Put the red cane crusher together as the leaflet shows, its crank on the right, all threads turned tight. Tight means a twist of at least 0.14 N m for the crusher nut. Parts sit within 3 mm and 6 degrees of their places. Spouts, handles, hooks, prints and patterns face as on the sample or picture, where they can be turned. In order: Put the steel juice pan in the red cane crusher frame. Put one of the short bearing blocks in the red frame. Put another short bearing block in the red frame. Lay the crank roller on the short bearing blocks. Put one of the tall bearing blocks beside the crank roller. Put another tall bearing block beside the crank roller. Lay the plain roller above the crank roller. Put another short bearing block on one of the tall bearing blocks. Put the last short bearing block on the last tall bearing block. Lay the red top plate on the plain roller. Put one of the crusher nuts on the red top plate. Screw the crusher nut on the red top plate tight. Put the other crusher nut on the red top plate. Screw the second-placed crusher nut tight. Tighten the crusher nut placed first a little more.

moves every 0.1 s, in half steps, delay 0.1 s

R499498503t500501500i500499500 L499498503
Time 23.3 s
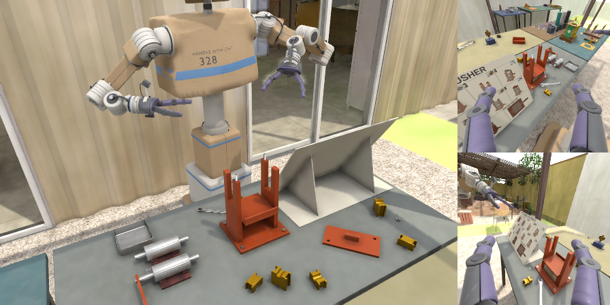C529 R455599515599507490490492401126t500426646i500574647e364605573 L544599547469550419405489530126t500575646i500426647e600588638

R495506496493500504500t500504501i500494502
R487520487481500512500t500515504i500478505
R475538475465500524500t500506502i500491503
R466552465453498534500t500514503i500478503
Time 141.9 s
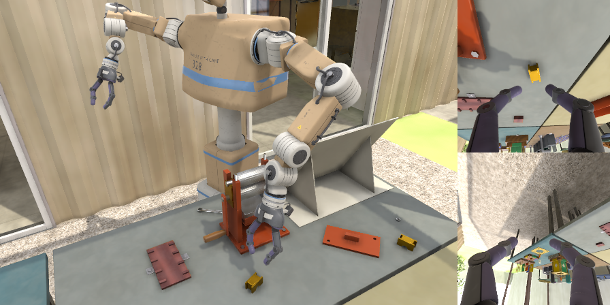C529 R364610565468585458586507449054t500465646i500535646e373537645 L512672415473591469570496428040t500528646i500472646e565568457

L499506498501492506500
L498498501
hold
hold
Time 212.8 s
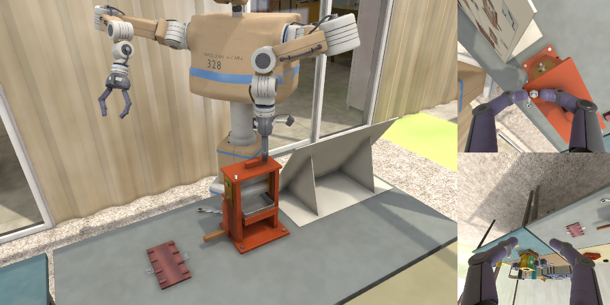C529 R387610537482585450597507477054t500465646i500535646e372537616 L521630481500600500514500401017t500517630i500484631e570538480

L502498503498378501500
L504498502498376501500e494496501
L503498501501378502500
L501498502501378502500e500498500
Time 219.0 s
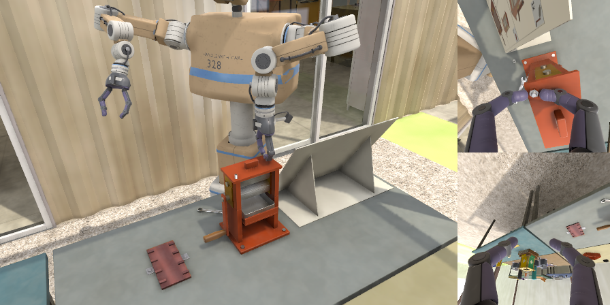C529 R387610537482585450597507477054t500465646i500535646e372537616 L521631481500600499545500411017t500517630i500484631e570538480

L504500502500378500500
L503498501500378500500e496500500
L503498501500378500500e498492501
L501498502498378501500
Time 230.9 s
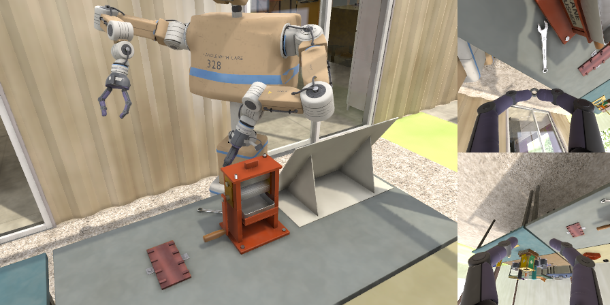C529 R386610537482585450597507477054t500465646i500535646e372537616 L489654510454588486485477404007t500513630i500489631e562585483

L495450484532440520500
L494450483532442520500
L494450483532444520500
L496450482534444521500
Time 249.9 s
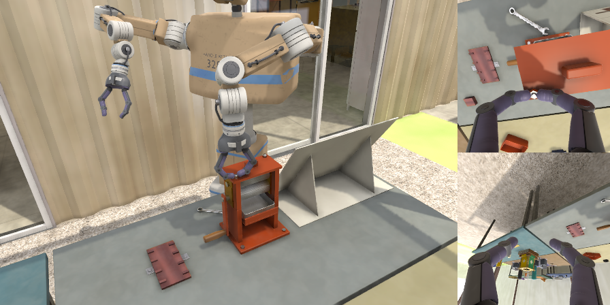C529 R386610537482585450597507477054t500465646i500535646e372537616 L498631453500600500599500512008t500513629i500488630e540541484

L504498502498620501500e496504500
L504498502498624501500
L504498502500622500500e496508500
L504498502500622500500
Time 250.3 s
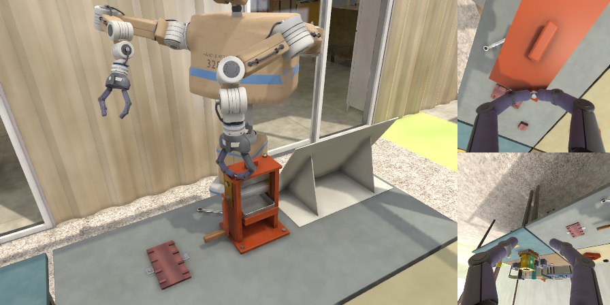C529 R387610537482585450597507477054t500465646i500535646e372537616 L498631453500600500573500432008t500512629i500488630e540541484

L504498502500624500500e491508501
L504498502500624500500e491508501
L504498502500622500500e496506500
L504498502498620501500e494504501
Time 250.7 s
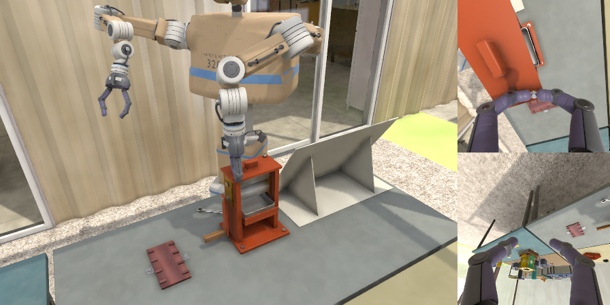C529 R386610537482585450597507477054t500465646i500535646e372537616 L498631452500600500494500400008t500512629i500488630e540541484

L502498503498622501500
L502498503500622500500e494506501
L502498503500622500500
L502498503500622500500e494506501
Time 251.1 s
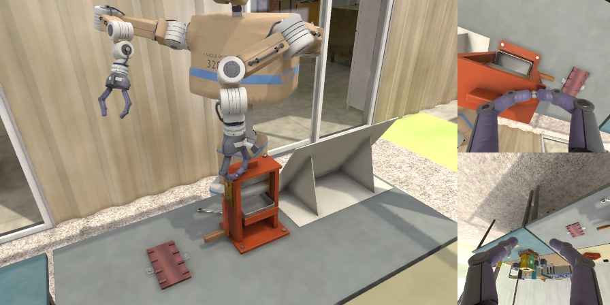C529 R387610537482585450597507477054t500465646i500535646e372537616 L498631452500600500420500440008t500512629i500488630e540541484

L502498503498622501500e496506500
L502498503500622500500e496506500
L502498503500624500500e494504501
L502498503500620500500e494504501
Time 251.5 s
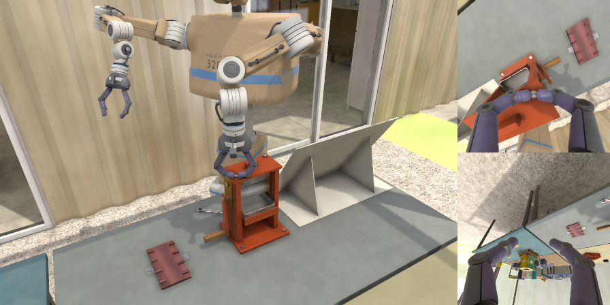C529 R387610537482585450597507477054t500465646i500535646e372537616 L498631452500600500403500524008t500512629i500488630e540541484

L502498503500622500500
L505498504500616500500
L505498504500574500500
L505498504500528500500
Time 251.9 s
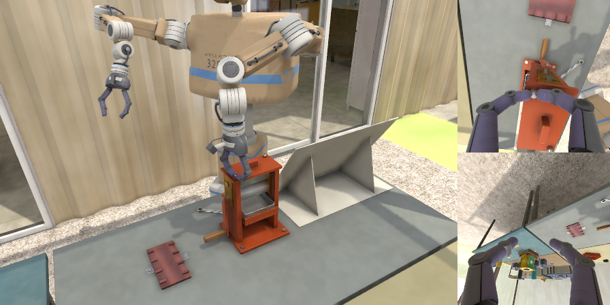C529 R386610537482585450597507477054t500465646i500535646e372537616 L498631452500600500451500587007t500512629i500488630e539538485

hold
hold
Lt500491494i500516490
L504496502501490502500t500497498i500506497
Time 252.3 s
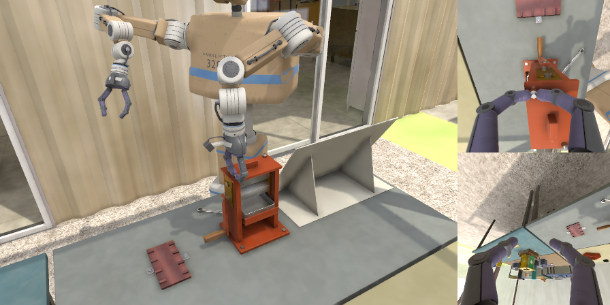C529 R386610537482585450597507477054t500465646i500535646e372537616 L498631452500600500456500590008t500512629i500488630e539538485

L504496502501450502500t500501500i500499500
L504498502500406500500t500503500i500497500
L505498504500382500500t500504500i500496500
L504498502500378500500
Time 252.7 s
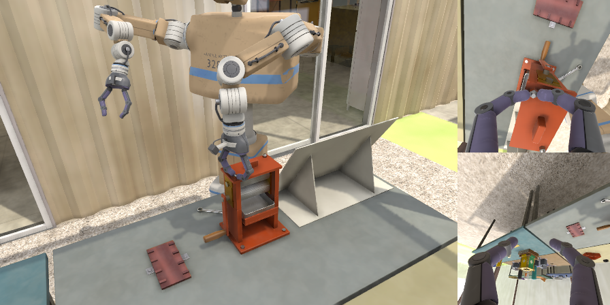C529 R386610537482585450597507477054t500465646i500535646e372537616 L498630453500600500415500553013t500515629i500485630e540541484

L504498502500380500500
L504498502500380500500t500501500
L504498502500376500500e491514501
L505498504500376500500t500501501e492504503
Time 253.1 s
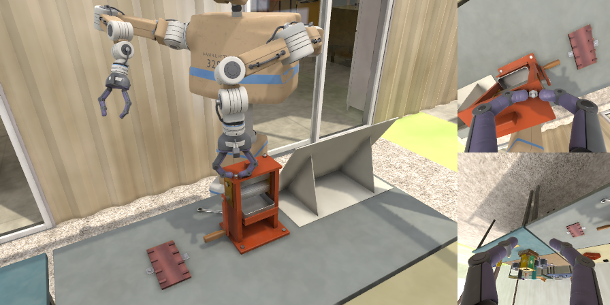C529 R386610537482585450597507477054t500465646i500535646e372537616 L498631452500600500405500469016t500517629i500484630e541545483

L504498502500378500500e490502504
L504498502500376500500e492502503
L504498502500376500500e492502503
L504498502500378500500e490502504
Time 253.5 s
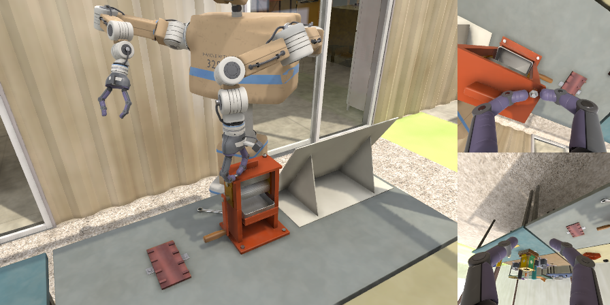C529 R386610537482585450597507477054t500465646i500535646e372537616 L498631452500600500463500407017t500517630i500484630e541545483

L504498502501378502500
L504496502501378502500e494504501
L505498504500378500500e490498504
L505498504500376500500e489496505
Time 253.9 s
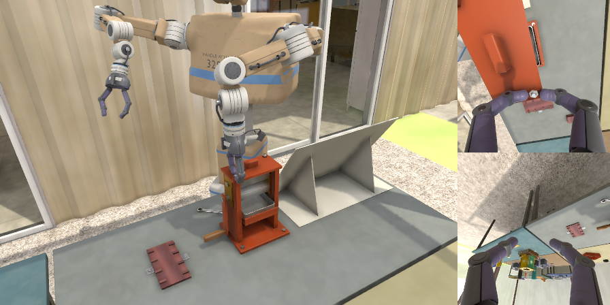C529 R386610537482585450597507477054t500465646i500535646e372537616 L498630452500600500548500412017t500517630i500484630e541545483

L504498502501378502500
L504498502501380502500e494506501
L504498502500378500500e490502504
L504498502500378500500e490500504
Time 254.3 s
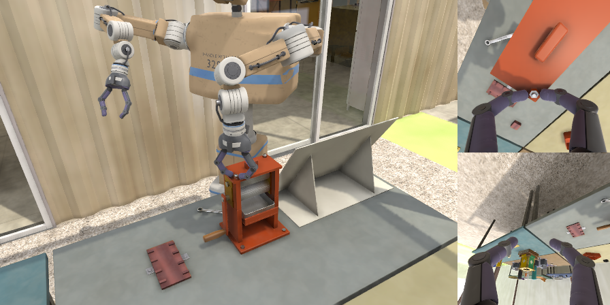C529 R386610537482585450597507477054t500465646i500535646e372537616 L498631452500600500598500480017t500517630i500484630e540545483

L504498502501376502500e494504501
L504498502501376502500e492502503
L505498504500378500500
L505498504500388500500t500495500i500505500e494504501
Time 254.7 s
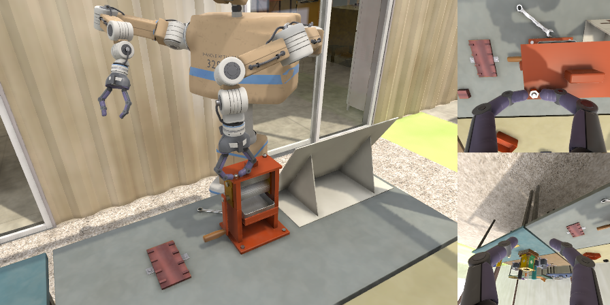C529 R386610537482585450597507477054t500465646i500535646e372537616 L498631453500600500577500564017t500517630i500484630e540545483

L506500501500428500500
L504498502500470500500t500495500i500505500
Lt500501499i500501499
Lt500496496i500508495
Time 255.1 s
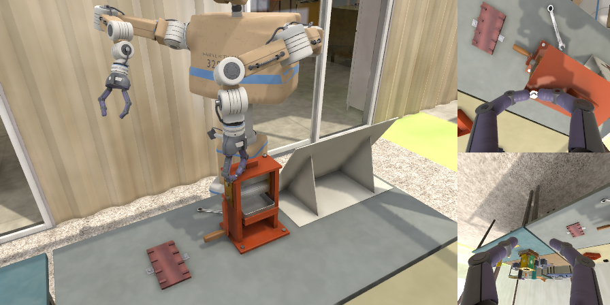C529 R386610537482585450597507477054t500465646i500535646e372537616 L498631452500600500552500585010t500514631i500487631e540545483

Lt500491493i500516490
L505498504500510500500t500487492i500520487
L505498504500550500500t500488493
L504498502500592500500t500487493i500520487
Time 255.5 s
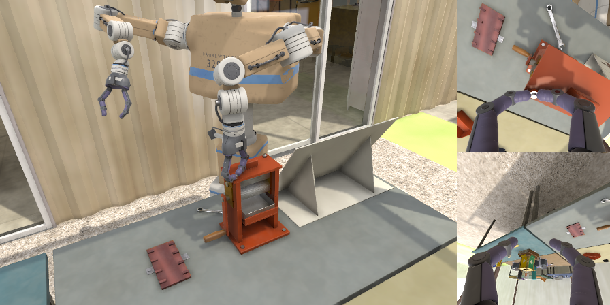C529 R386610537482585450597507477054t500465646i500535646e372537616 L498631452500600500564500577008t500512629i500488630e540545483

L504498502500614500500
L504498502500622500500
L504498502500622500500
L504500502500624500500e495498503
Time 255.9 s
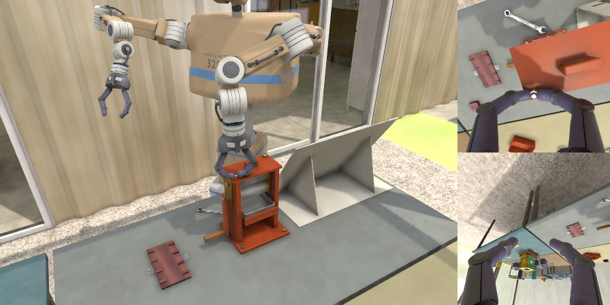C529 R386610537482585450597507477054t500465646i500535646e372537616 L498631452500600500600500503008t500512629i500488630e540541484

L504500502500624500500
L504500502500622500500e494504501
L504500502500620500500e497508499
L504500502501622502500e497508499
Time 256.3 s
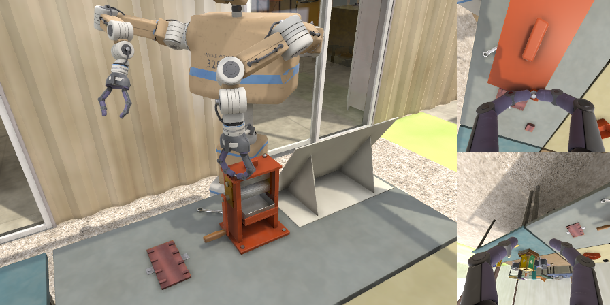C529 R386610537482585450597507477054t500465646i500535646e372537616 L498631452500600500566500425007t500512629i500488630e540541484

L504500502500622500500e496506500
L502500503498622501500e496504500
L502500503500620500500e494506501
L502500503500620500500e494506501
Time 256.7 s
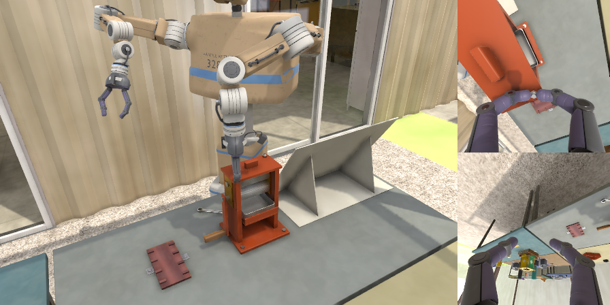C529 R387610537482585450597507477054t500465646i500535646e372537616 L498631452500600500484500401007t500512629i500488630e540541484

L502500503500622500500e494504501
L502500503500624500500e494506501
L502500503500624500500e494506501
L502500503498624501500e496506500
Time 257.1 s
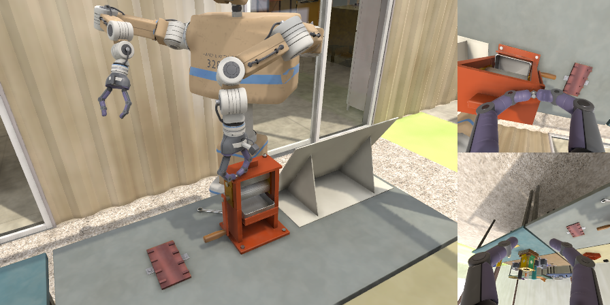C529 R386610537482585450597507477054t500465646i500535646e372537616 L498631452500600500414500449007t500512629i500488630e540541484

L502500503498622501500e496504500
L503500505500622500500e494504501
L504500502500624500500e494504501
L504500502500624500500
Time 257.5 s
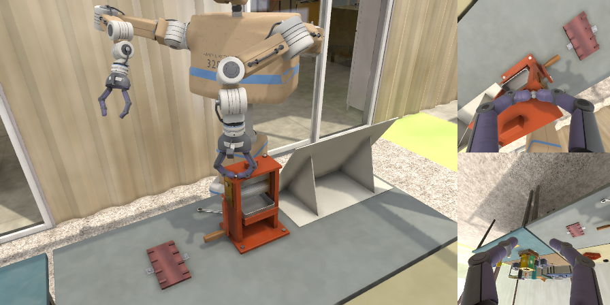C529 R386610537482585450597507477054t500465646i500535646e372537616 L498631452500600500406500534007t500512629i500488630e540541484

L504500502500622500500e492494505
L504500502500614500500
L505500504500574500500
L505500504500528500500
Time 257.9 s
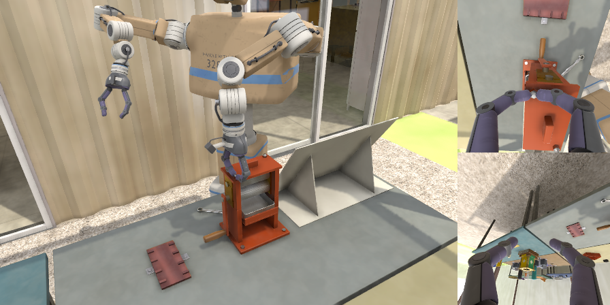C529 R386610537482585450597507477054t500465646i500535646e372537616 L498631452500600500454500589007t500512629i500488630e539538485

hold
hold
L504498502t500491495i500517490
L504498502501492502500t500497498i500506497
L504498502501450502500t500501500i500499500
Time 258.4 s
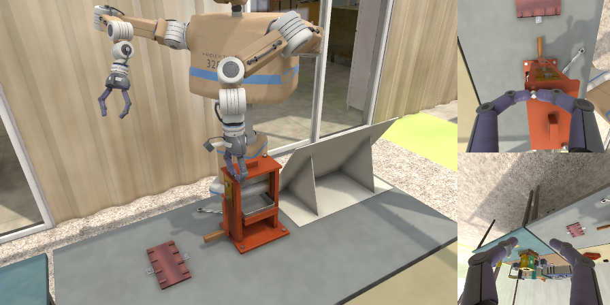C529 R386610537482585450597507477054t500465646i500535646e372537616 L498631452500600500456500590007t500512629i500488630e539538485

L504498502500406500500t500503500i500497500
L504498502500382500500t500504500i500496500
L504498502500380500500
L504498502500376500500
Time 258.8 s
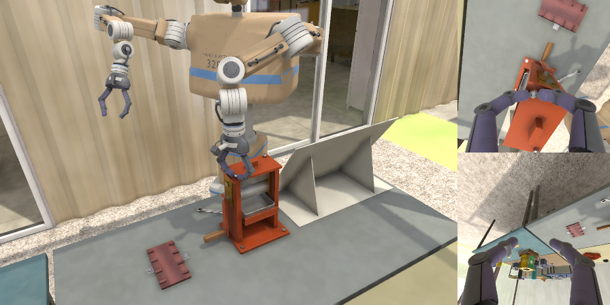C529 R386610537482585450597507477054t500465646i500535646e372537616 L498631452499600500411499545014t500516629i500485630e540542484

L504498502500378500500
L504498502500380500500e491514501
L505498504500380500500e494506501
L504496502500380500500t500501501e490500504
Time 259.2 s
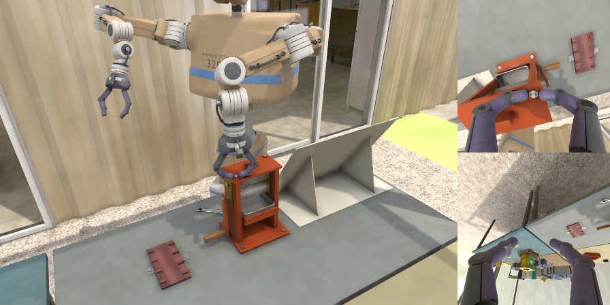C529 R386610537482585450597507477054t500465646i500535646e372537616 L498631452500600500408500460016t500516629i500484631e541545483

L504496502500378500500
L504498502500378500500e492502503
L504500502500380500500e490502504
L504498502500378500500e490502504
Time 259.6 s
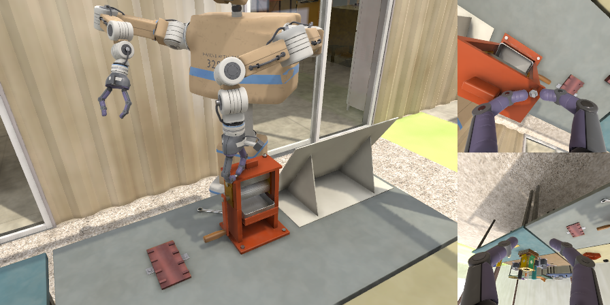C529 R386610537482585450597507477054t500465646i500535646e372537616 L498631452500600500472500404017t500517630i500484631e540545483

L505496504501380502500e492502503
L504496502501376502500e492502503
L504498502500376500500e490502504
L505498504500378500500e492504503
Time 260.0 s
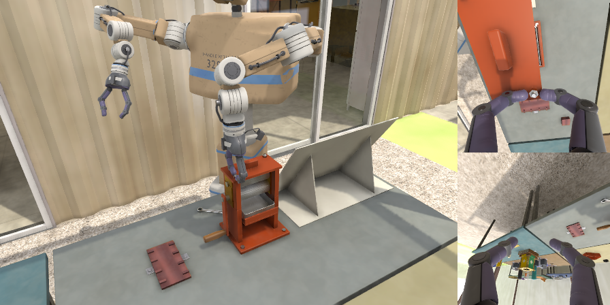C529 R386610537482585450597507477054t500465646i500535646e372537616 L498631452500600500556500417017t500517630i500484631e540545483

L505498504500380500500e494506501
L504498502501378502500e494504501
L504498502501378502500e494504501
L504498502500380500500e492504503
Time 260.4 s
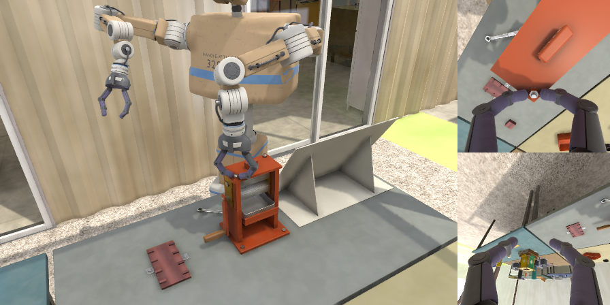C529 R386610537482585450597507477054t500465646i500535646e372537616 L498631452500600500599500489017t500517630i500484631e540545483

L504500502500380500500e492504503
L504500502500378500500e492504503
L504498502500386500500t500494500i500505500e498498501
L504498502500428500500
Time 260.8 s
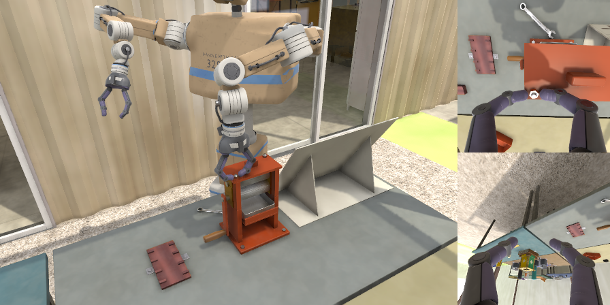C529 R386610537482585450597507477054t500465646i500535646e372537616 L498631452500600500573500568017t500517630i500484631e540545483

L504498502500468500500i500505500
Lt500499498i500503498
Lt500494495i500511493
Lt500489492i500518488
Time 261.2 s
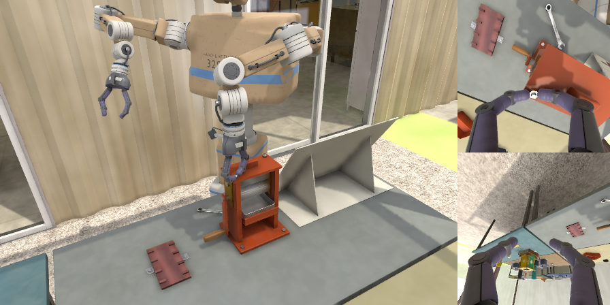C529 R386610537482585450597507477054t500465646i500535646e372537616 L498631452500600500555500583010t500514630i500487631e540545483

L504498502501510502500t500488492i500520487
L504496502499550503500t500487492
L505496504498592501500
L505496504499616498500i500520487
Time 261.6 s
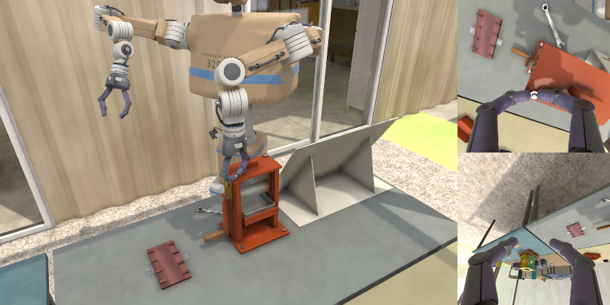C529 R386610537482585450597507477054t500465646i500535646e372537616 L498631452499600500573501568008t500513629i500488630e541544483

L504496502499622498500
L504496502500620500500
L506498501500620500500e497500502
L506498501500622500500e496508500
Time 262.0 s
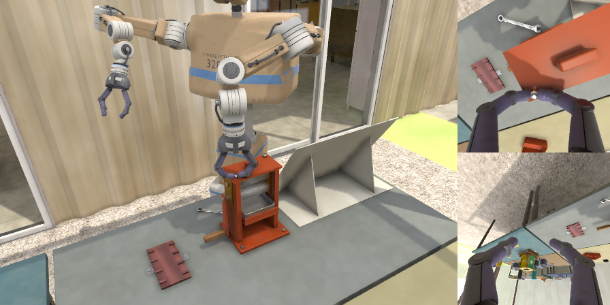C529 R386610537482585450597507477054t500465646i500535646e372537616 L498631453500600500599500489008t500512630i500488630e540541484

L504498502500620500500
L504498502500622500500e492502503
L504498502497622499500e496506500
L503498501498622501500e496506500
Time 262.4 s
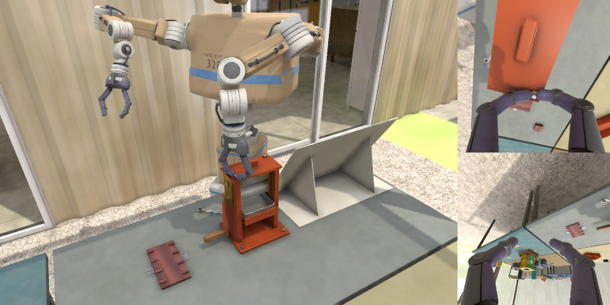C529 R386610537482585450597507477054t500465646i500535646e372537616 L498631453499600500555501417008t500512629i500488630e540541484

L503496501500622500500e494506501
L503496501499620498500e492504503
L503498501497622499500e492502503
L502498503498622501500e496504500
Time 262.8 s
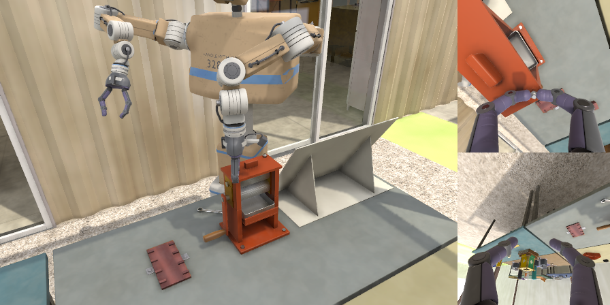C529 R386610537482585450597507477054t500465646i500535646e372537616 L498631452500600500472500404008t500512629i500488630e540541484

L502496503500620500500e494506501
L502498503500624500500
L502496503498620501500e494502501
L502496503498622501500e497506499
